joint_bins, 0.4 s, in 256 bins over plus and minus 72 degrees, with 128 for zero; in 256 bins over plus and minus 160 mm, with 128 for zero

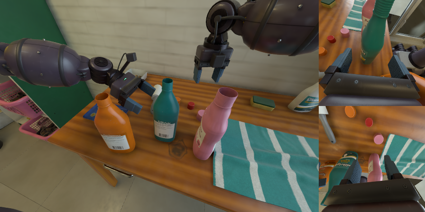R joints 128 48 -80 89 -80 90 -133, 733 -16 219, -1 -1 -100, 38 -92 1, 60. L joints 92 93 -70 122 156 -39 -82, 598 171 175, -7 -90 -43, -100 6 3, 94. Torso joints 94. Camera 319 26 428, 70 23 -68, 31 -95 0

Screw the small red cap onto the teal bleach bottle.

119 114 124 103 120 120 106 163 126 128 130 128 128 128 126 255 127
